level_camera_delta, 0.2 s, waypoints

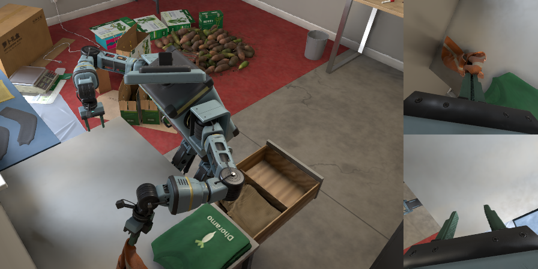R -502 1193 1345, 4 100 -7, -91 1 -41, 59. L -224 1163 697, -30 92 -24, 45 36 82, 4. Base. Camera 1558, 1 68 74, 100 -2 0

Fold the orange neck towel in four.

R504499497491498495500 L482466523493505504496 B500500500
